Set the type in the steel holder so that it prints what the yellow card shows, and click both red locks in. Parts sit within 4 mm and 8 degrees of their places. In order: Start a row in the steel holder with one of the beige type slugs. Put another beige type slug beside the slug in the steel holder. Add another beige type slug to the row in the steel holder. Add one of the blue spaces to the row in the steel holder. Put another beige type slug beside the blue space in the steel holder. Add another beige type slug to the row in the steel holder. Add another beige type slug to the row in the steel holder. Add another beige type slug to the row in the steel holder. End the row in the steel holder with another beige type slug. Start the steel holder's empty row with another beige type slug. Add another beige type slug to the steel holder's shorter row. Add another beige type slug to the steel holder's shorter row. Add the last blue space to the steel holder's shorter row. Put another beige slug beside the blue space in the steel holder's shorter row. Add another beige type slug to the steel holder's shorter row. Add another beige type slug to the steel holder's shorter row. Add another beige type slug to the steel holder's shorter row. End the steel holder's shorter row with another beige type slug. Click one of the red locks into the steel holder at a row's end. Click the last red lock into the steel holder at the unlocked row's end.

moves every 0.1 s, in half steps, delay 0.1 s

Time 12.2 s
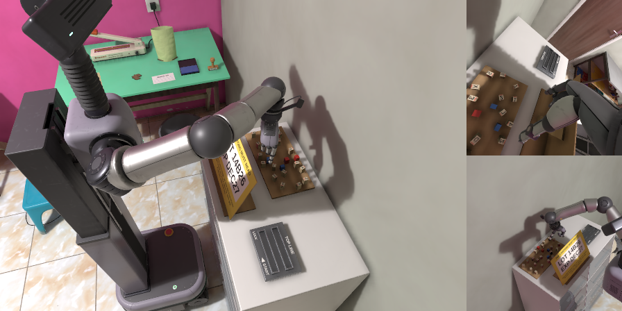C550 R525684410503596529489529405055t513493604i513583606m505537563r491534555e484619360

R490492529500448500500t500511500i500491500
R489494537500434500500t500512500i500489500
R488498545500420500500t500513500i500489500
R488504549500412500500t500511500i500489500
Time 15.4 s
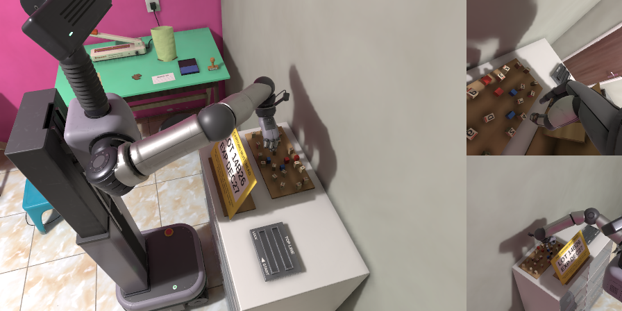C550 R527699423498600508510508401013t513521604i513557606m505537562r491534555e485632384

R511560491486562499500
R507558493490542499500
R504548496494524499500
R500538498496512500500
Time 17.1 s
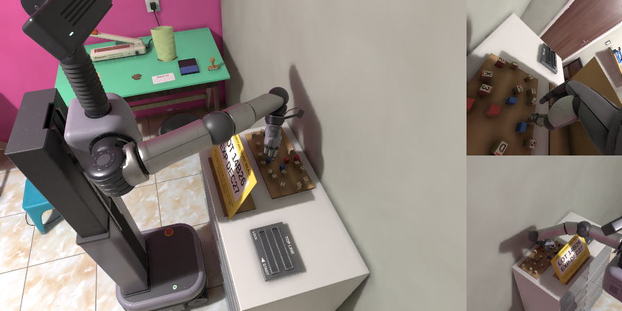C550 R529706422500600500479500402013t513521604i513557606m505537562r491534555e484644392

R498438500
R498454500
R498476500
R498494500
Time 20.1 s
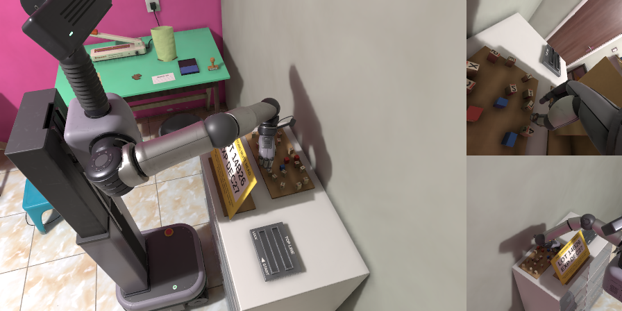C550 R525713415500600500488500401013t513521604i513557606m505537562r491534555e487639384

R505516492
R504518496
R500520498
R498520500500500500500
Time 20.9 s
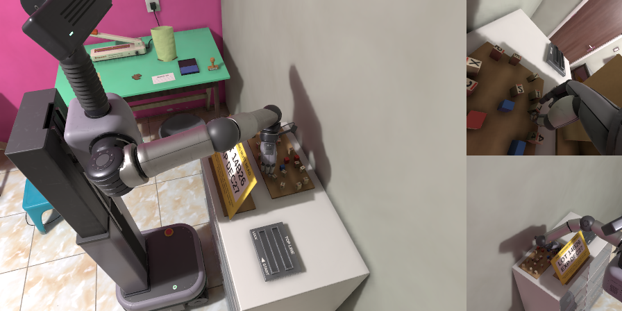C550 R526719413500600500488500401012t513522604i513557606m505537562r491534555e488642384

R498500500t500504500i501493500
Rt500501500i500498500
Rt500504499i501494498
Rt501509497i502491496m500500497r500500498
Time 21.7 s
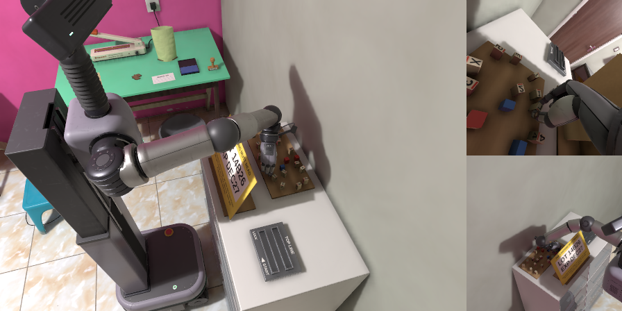C550 R526720413500600500488500401004t513526604i514550605m505537560r491534553e488642384

R498456500m500500497r500500498
R502442496500496500500
R519438468500478500500m500500497r500500498
R541442436500456500500
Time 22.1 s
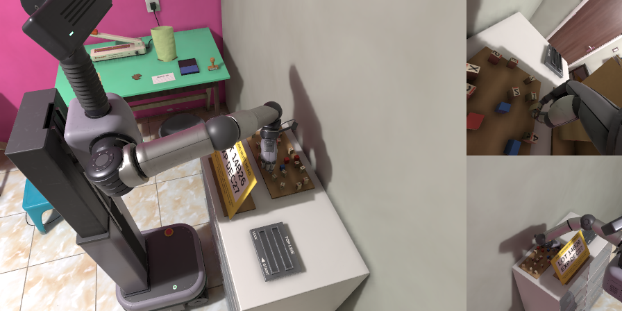C550 R527714413500600500489500401004t513526604i513550605m505537557r491534551e487639383

R558454401500434500500m500500498r500501498
R564466376500418500500m500500498r500501498
R557476363500408500500
R548482355498402500500
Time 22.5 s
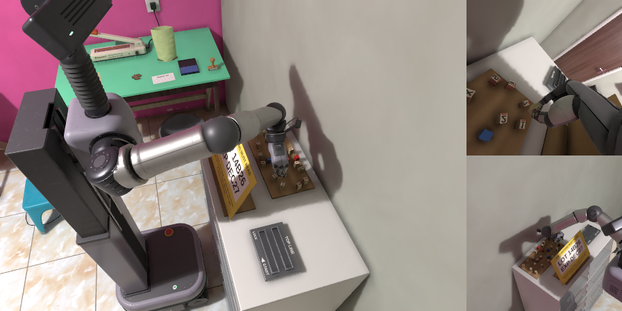C550 R535706400500600500519500402004t513526604i513550605m505537554r491535549e488629370

R534486353498400500500m500501499r500501499
R522490352500398500500
R508496353500398500500
R498500352500400500500
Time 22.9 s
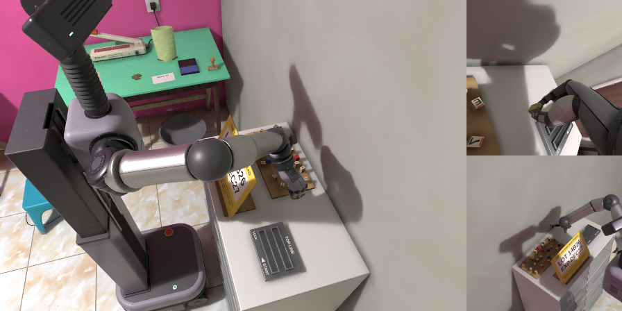C550 R542704375500600500568500427005t513527604i513550605m505538553r491536547e482622343

R486502353500400500500
R474506354500402500500
R467510368500410500500
R462514385500422498500
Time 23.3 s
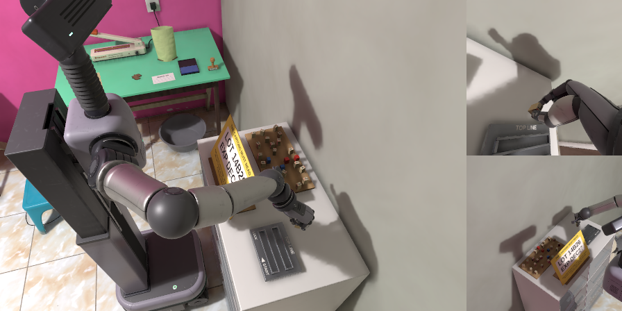C550 R542704350499600500597501474005t513527604i513550605m505538553r491536547e466625314

R467514413500436498500e409564425
R471516436500450498500e436542455
R478514458498464500500e466506483
R483512469498476500500e484482497
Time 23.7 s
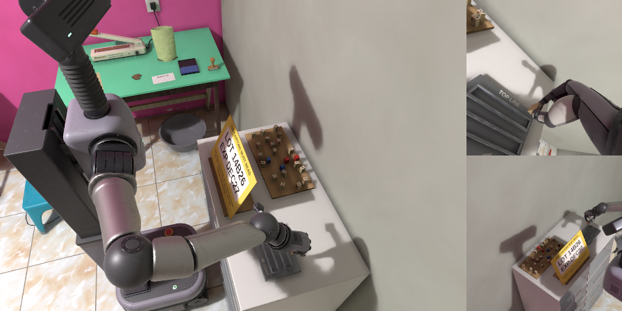C550 R536706334500600501599500513005t513527604i513550605m505538553r491536547e450635300

R488508477498486500500e494474504
R491506485498492500500e499476506
R495506492500496500500e505482508
Re505484508
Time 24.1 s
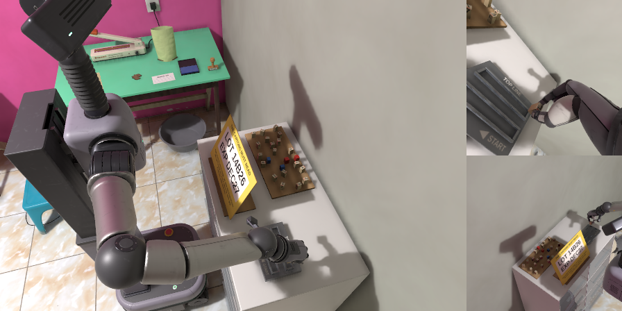C550 R534708329500600500597500524005t513527604i513550605m505538553r491536547e448633299

R498502500500498500500
hold
hold
hold
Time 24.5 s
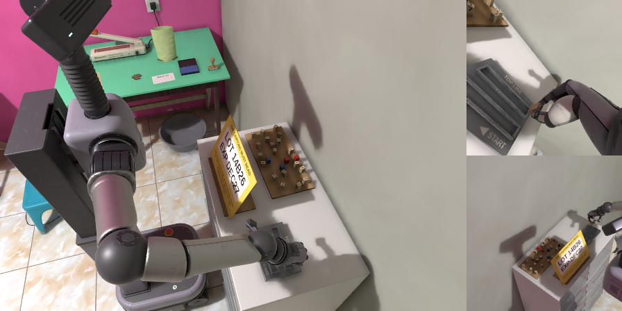C550 R533709329500600500597500525005t513527604i513550605m505538553r491536547e449631300

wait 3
R500500504
hold
hold
Rt502511497i501491497
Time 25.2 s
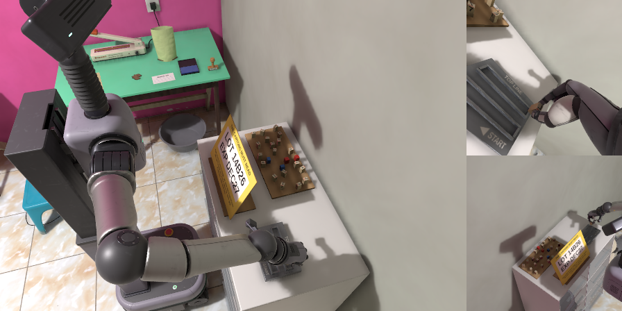C550 R533709329500600500597500525005t513527604i513550605m505538553r491536547e449631300

hold
hold
R502500506500500498500e506492505
R503502510e511486509
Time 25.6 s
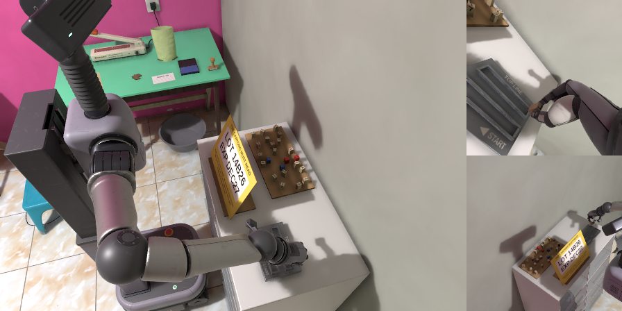C550 R534709329500600500597500525005t513527604i513550605m505538553r491536547e449631300

R503506510502500498500e515484513
R501510508e515486513
R500518504e513494509
R500522502e512502505
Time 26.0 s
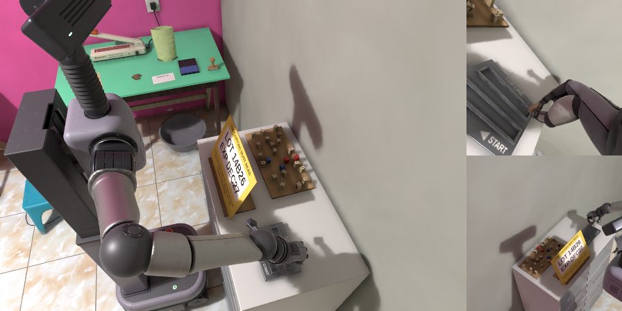C550 R534710330501600501597499525005t513527604i513550605m505538553r491536547e451628302

R500526502e512508503
R500524502e510510501
R498522502e508510501
R498518502e506506501
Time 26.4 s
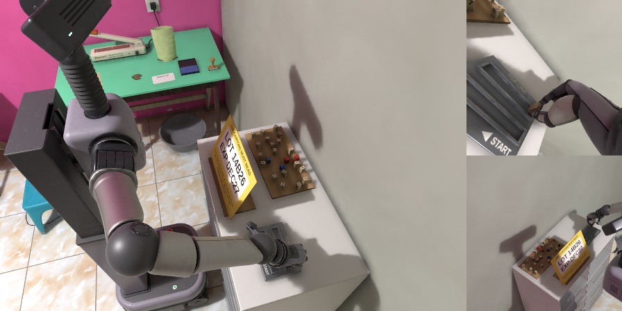C550 R534715330501600501597499525005t513527604i513550605m505538553r491536547e453629303

R498512502e504508500
R500508500e504506500
R500506498e502508498
Re500506498
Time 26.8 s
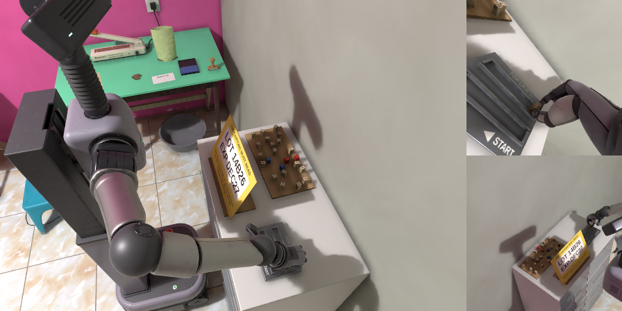C550 R534717330501600501597499525005t513527604i513550605m505538553r491536547e454630303

R500502498
hold
R500500500
R500502500
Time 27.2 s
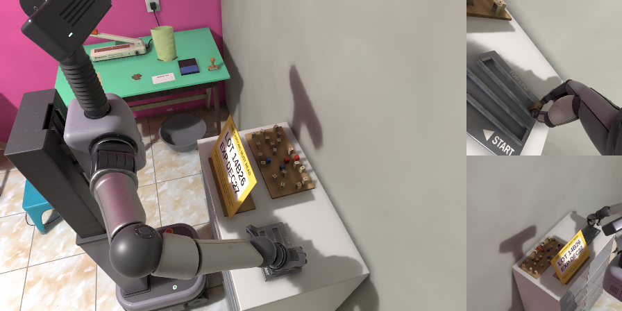C550 R534717329501600501597499525005t514527604i513550605m505538553r491536547e454631303

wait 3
Rt500505499i501495499
Rt499500500i500500501
Rt500498500i500501500
Rt500497500i499503500
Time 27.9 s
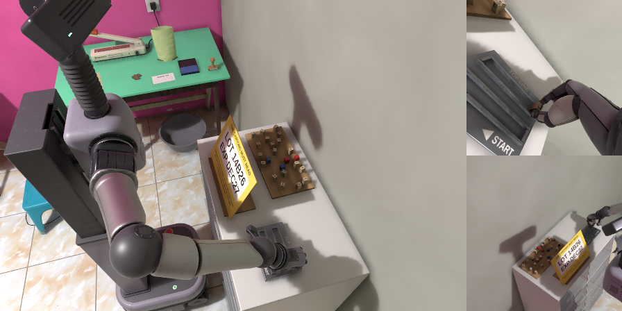C550 R534717329501600501597499525006t513526605i513551606m505538553r491536547e454631303

Rt501496500i500503499
Rt500496500i500506500m500500502r500499502
Rt500498500i500504500m500499505r500499504
Rt499499500i500503500m500499504r500498505
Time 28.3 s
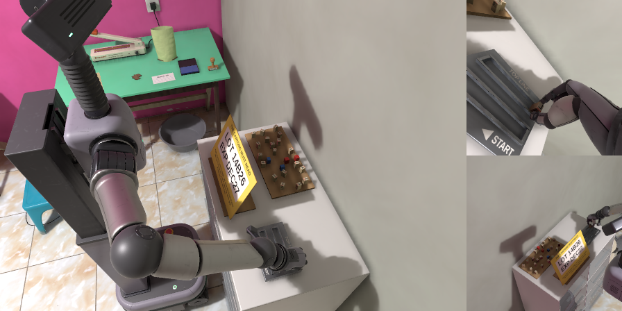C550 R535718329501600501597499525013t514522605i513556606m505538553r491535548e454631303

Rm500499506r500499505
Rm500500503r500499504
R498492502m500501503r500500503
R498484502m500500502
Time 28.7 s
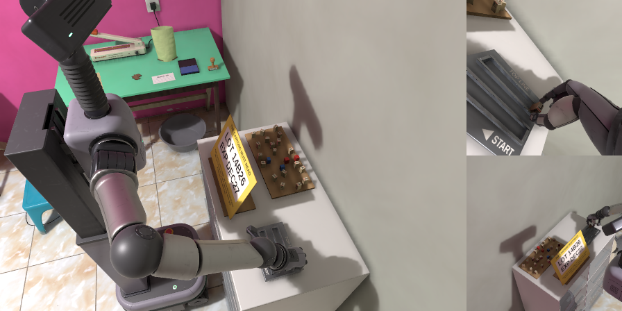C550 R535718329501600501597499525013t513521605i513557606m506537559r491534554e454631303

R499466506
R497446510498502500500
R497426530498506500500m500500502
R493412559498510502500
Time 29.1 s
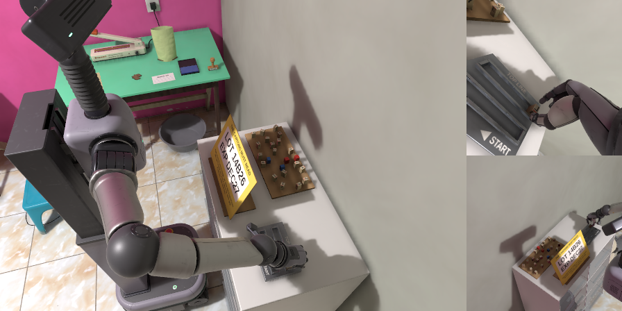C550 R535712330501600501597499525013t513521605i513558606m506537561r491534555e452627304

R490412593498516504500
R487418628499520506500
R485430652499524508500
R484444666499526508500
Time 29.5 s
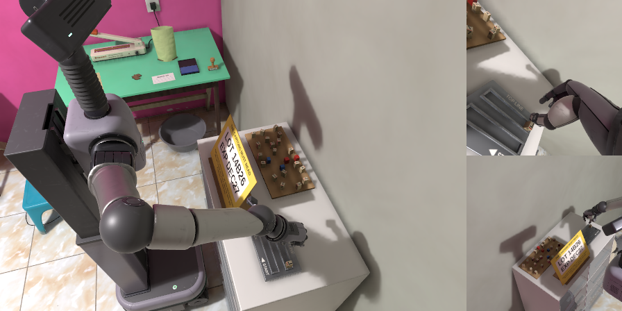C550 R533698345499600500599501516013t513521605i513557606m506537562r491534555e455612314

R484456672501528508500
R483466676501528506500
R483476678501528508500
R481484680501530508500
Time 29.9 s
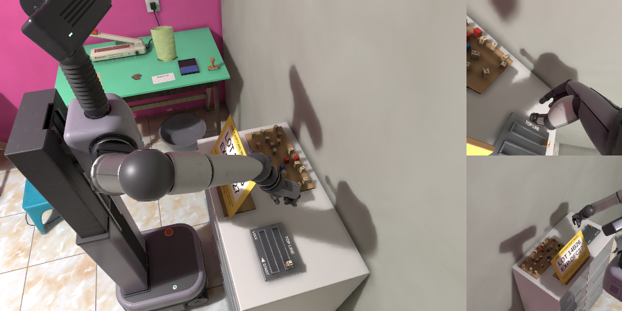C550 R531691368495600500600505503013t513521605i513557606m506537562r491534555e461604328

R481492680503530508500
R481498680503528508500
R481504680503528508500
R479510678503528508500
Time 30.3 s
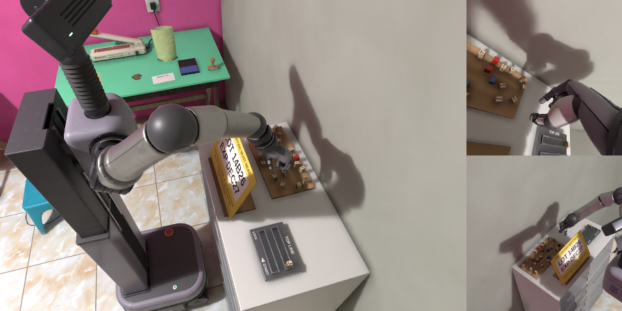C550 R529689397491600501599509486013t513521605i513557606m506537562r491534555e469601351

R479518678503528508500
R479526678503528508500
R479536676505528508500
R480546672505528508500e506590646
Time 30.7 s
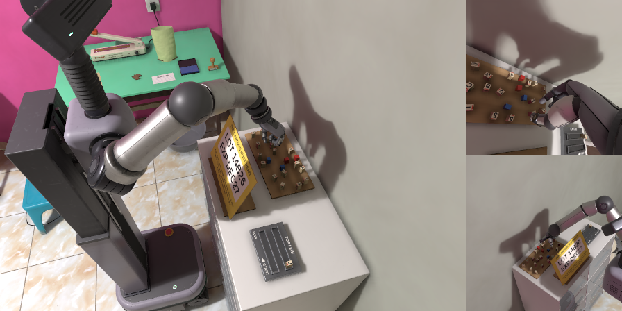C550 R526692429486599504594514468013t513521605i513557606m506537562r491534555e476611380

R481556658504524506500e499604637
R482562638504520504500e499616612
R485564606504516504500e503616580
R490562573504512502500e505606558
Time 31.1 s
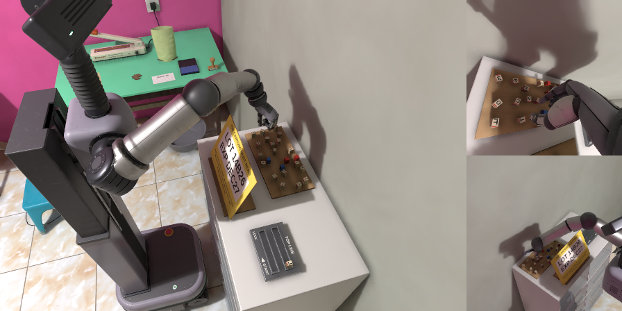C550 R523700452483598507589518457013t513521605i513557606m506537563r491534555e476624397

R494554545502508502500e501584538
R496544524502506500500e502560520
R497532512e503540510
R498522504e506528503
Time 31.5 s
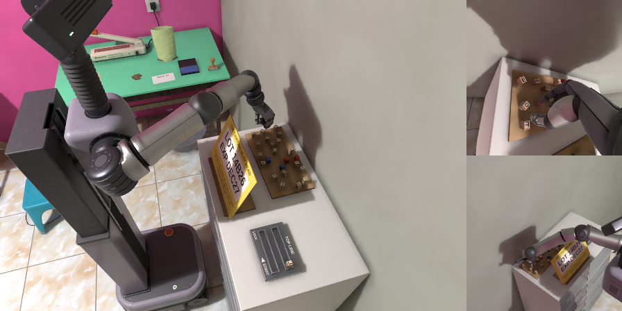C550 R522710462482598509586520453013t513521605i513557606m506537563r491534555e476639404

R498516502e504518498
Re504512500
R500504500
hold
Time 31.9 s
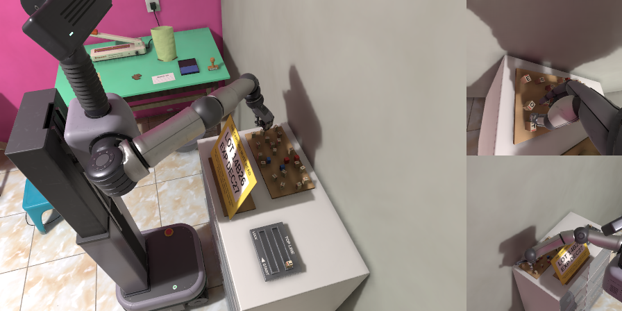C550 R522713463482598510585520452013t513521605i513557606m506537563r491534555e477642404

hold
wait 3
R498498498
R498498496
hold
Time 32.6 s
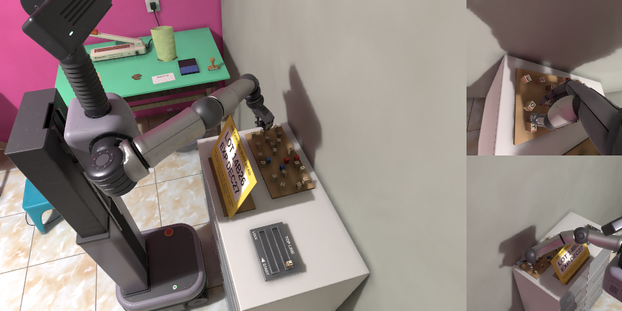C550 R522713463483598510585520452013t513521605i513557606m506537563r491534555e477643404

hold
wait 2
R500502502
R502504504
R504508506
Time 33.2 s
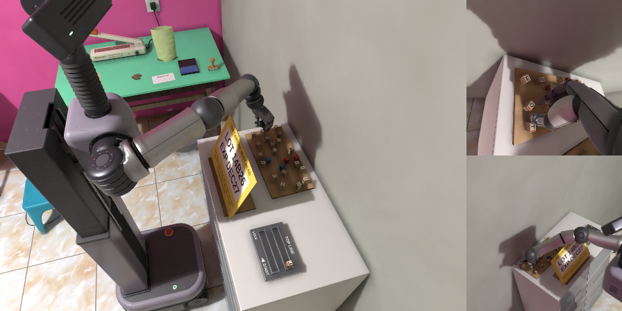C550 R522713462483598510585520452013t513521605i513557606m506537563r491534555e477642404

R504510506
R502514504
R502516502
R500520500
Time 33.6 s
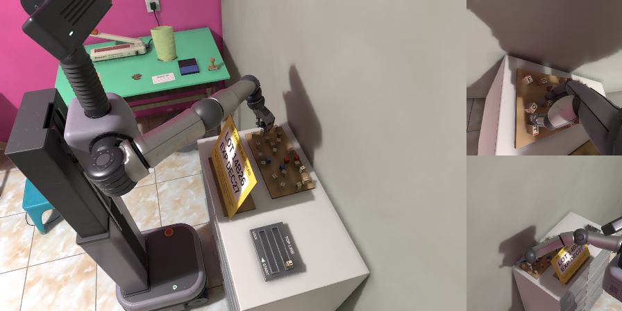C550 R523715463483598510585520452013t513521605i513557606m506537563r491534555e476645405

R500524500
R498520500
R498514500t500505500i500495500
Rt500506500i500494500
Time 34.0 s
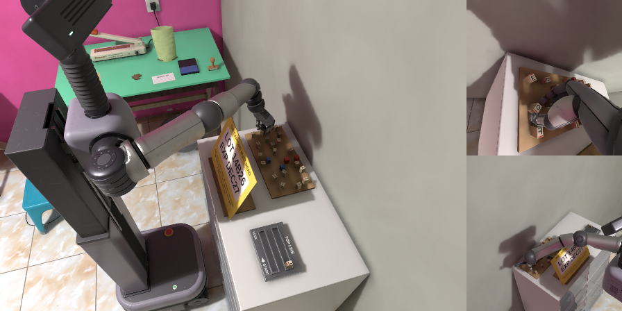C550 R523719463483598510585520452013t513521605i513557606m506537563r491534555e476648406

Ri500494500
Rt500505500i501494500
Rt500502499i500496499
Rt500507498i501493498m500500499r500500499
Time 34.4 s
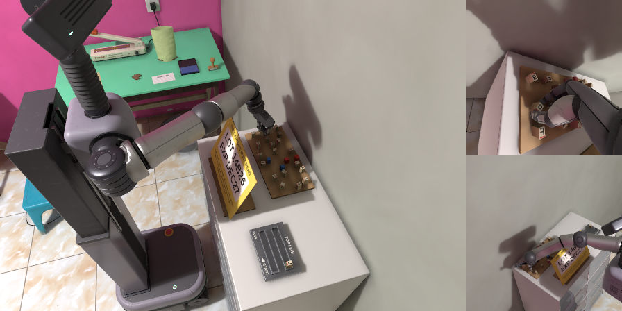C550 R523720463483598510585520452006t513526605i513552606m506537563r491534555e476648406

Rt501511496i502489496m500500497r500500497
Ri502490497
Rt501511497i502489497m500500497
R500488500m500500497r500500498
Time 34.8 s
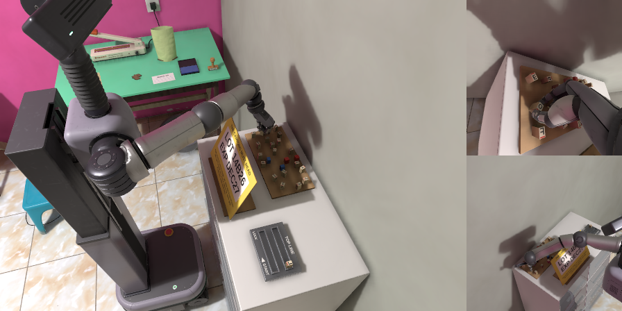C550 R523720463483598510585520452004t513527604i514551606m506537560r491534553e476648406

R500476500i501489496r500500498
R500458498m500500497r500500498
R501444490
R519440458m500500497r500501498
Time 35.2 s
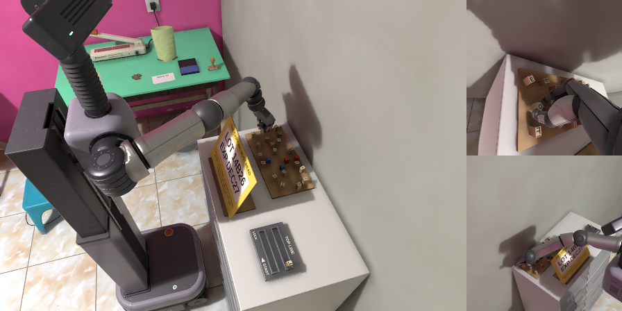C550 R523716463483598510585520452004t513527604i513551606m506537557r491534550e476647406

R535446421
R552458377
R555468349m500500498r500501498
R554476333
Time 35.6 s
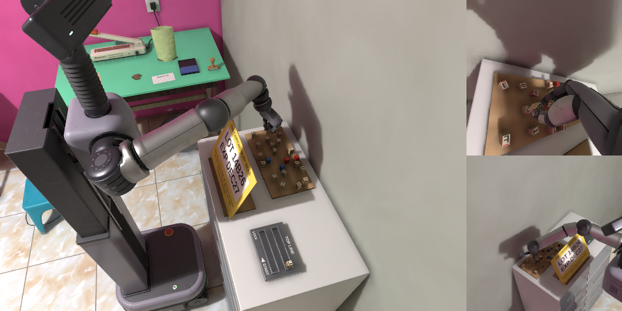C550 R529708450483598510585520452004t513527604i513551605m506537554r491535549e481637396

R547482325
R539486324498498500500
R533490321498496500500
R525492321498490500500
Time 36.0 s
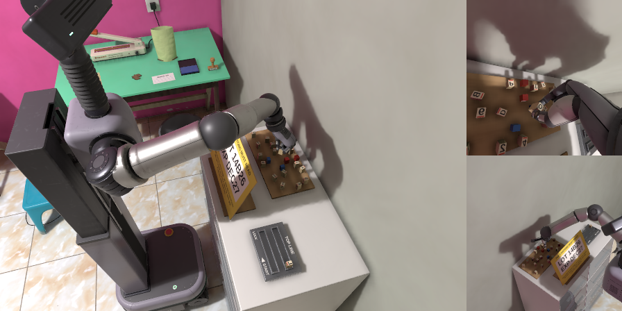C550 R538705422483598510586520452004t513527604i513551605m506537553r491536547e487628373

R519494320498482500500
R511496320498474498500
R503498319498466496500
R497500320498460496500
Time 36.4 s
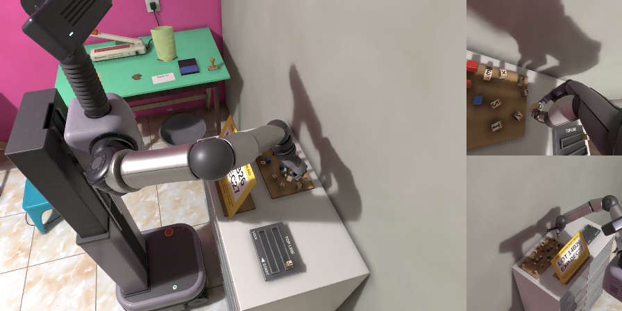C550 R541704392483598507590519461004t513527604i513551605m506537553r491536547e484624348

R489502322498454496500
R481504323498448494500
R475506327499444494500
R471510344499446494500
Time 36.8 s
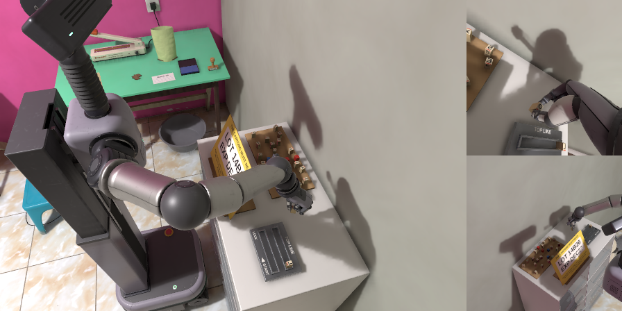C550 R540705362484599502598516486004t513527604i513551605m506537553r491536547e474625323

R469512366499450494500
R471514396499458494500
R475514420500466496500
R481512443500474498500
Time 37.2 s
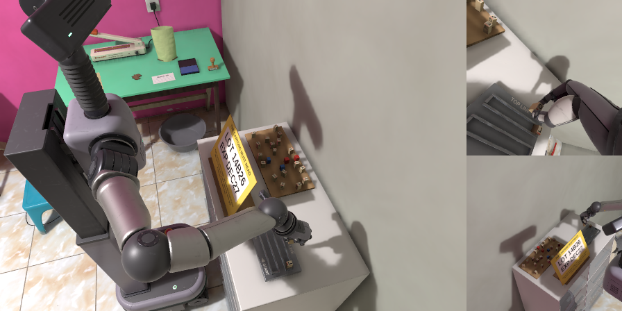C550 R536706341488599499598512513004t513527604i513551605m506537553r491536547e457636303

R485510461500482498500
R490508475498488498500
R493508485498492498500
hold
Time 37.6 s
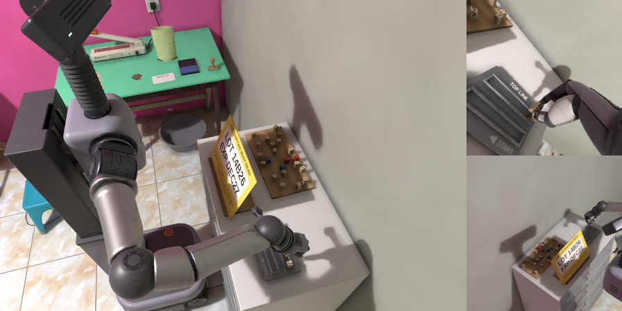C550 R534708334489599497597511523004t513527604i513551605m506537553r491536547e450644298

R498504498500498500500
R498502500
hold
hold
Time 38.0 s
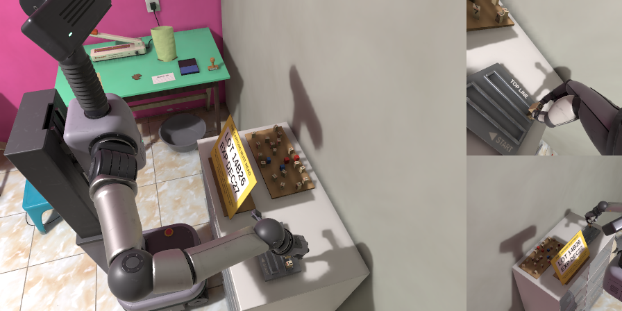C550 R533709333489599497596511524004t513527604i513551605m506537553r491536547e450645298

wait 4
R500498504
hold
hold
hold
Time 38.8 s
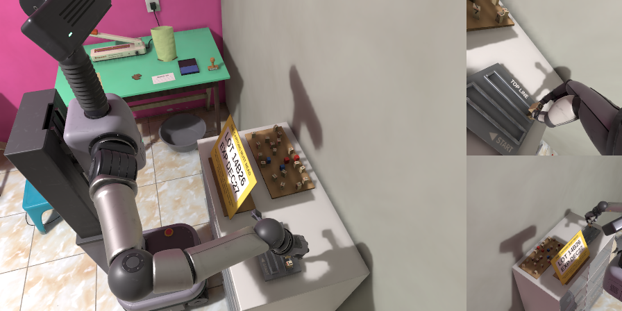C550 R533709333489599497596511524004t513527604i513551605m506537553r491536547e450645298

R500504500506504498500
R500512500510506495500
R500520500
R500524500
R500526500502502498500
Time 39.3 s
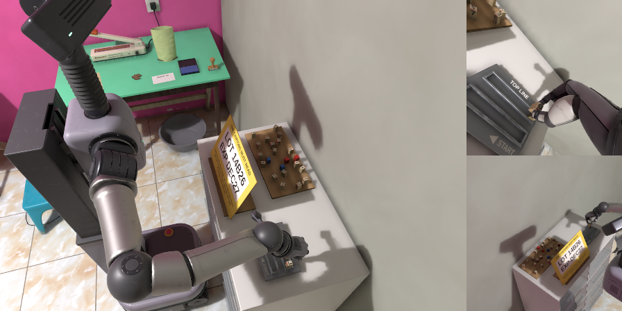C550 R534711333491600501597508522004t513527604i513551605m506537553r491536547e449647297

R500524502
R498522502
R498516502
R498512500
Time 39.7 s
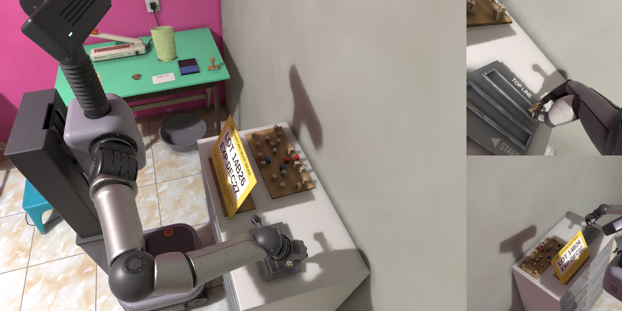C550 R534715333492600502597508522004t513527604i513551605m506537553r491536547e450646298

R500510498
R502510496
R502510496
R502510496i501492498m500501500r500501500
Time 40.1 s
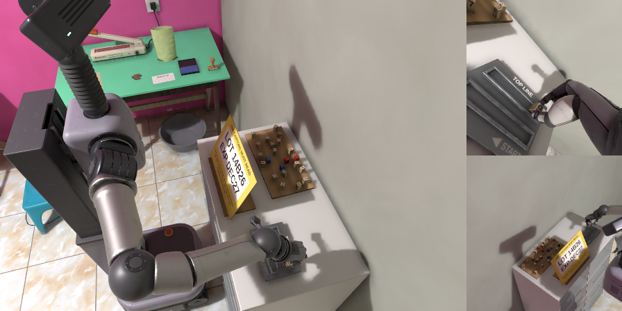C550 R534716333492600502597507522005t513526605i513549605m506537553r491536547e450646298

hold
R502510496
hold
Rt502513496
